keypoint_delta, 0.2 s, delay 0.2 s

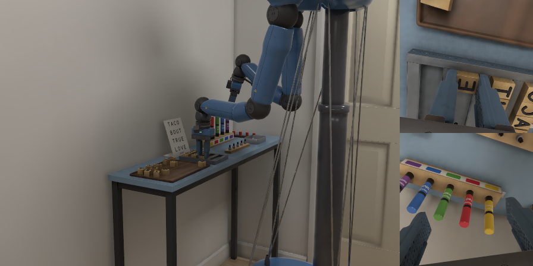R 155 308 2428, -24 95 21, -11 19 -98, 94. L 13 498 2117, 0 100 0, -87 0 50, 25. Base. Camera 531, 0 18 98, 100 0 0

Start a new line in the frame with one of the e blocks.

R500500500 L500501500487500507513500492 B500500500
